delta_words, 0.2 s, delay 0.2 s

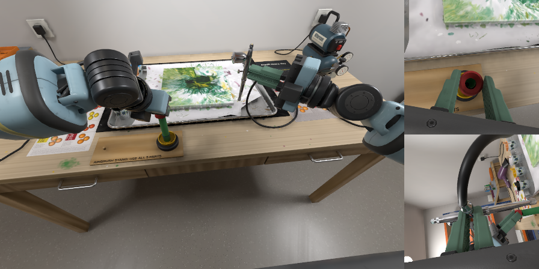R 125 215 381, -85 -2 52, -2 100 0, 8. L -121 324 366, 12 82 56, 98 0 -21, 31. Base. Head -6 49. Camera 1240, 0 76 65, 100 0 0

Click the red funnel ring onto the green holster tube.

R up 1 tipaway 0 close 8 L right 1 down 4 away 6 tipnear 2 close 31 B500500500 E500500
